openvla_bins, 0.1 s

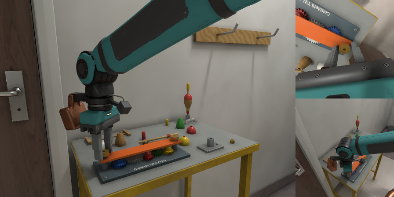R -119 144 518, 3 98 18, -37 18 -91, 36. Camera 289, -2 -98 -17

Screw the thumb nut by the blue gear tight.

128 128 128 128 128 129 0
